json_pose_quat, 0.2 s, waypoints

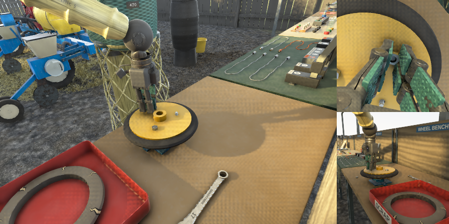R 644 -125 113, 0 -1 -100, -72 69 0, 12. Base. Camera 1199 -282 462, -77 32 -55, 42 90 -7
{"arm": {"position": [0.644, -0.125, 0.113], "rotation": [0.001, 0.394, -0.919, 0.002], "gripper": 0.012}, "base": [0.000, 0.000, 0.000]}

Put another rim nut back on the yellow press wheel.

{"arm": {"position": [0.643, -0.126, 0.112], "rotation": [0.002, 0.177, -0.984, 0.002], "gripper": 0.000}, "base": [0.000, 0.000, 0.001]}
